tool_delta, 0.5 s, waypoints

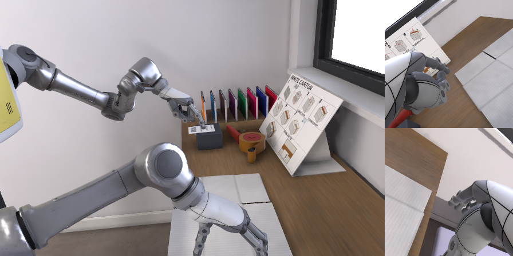R 33 452 435, 0 100 0, 99 0 -16, 104, tips 9 -10 133, 25 113 135, 7 113 136, -11 113 131. L -60 369 905, 6 99 -9, -99 8 15, 0, tips 27 -86 101, 31 -119 131, 5 -43 70, -11 -40 63. Base. Camera 1365, -3 38 92, 100 9 0

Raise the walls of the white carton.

R500500500500500500499t500500500i500501500m500500500r500500500 L487495585490500485500t500500501i500500500m500500499r500500500 B500500500
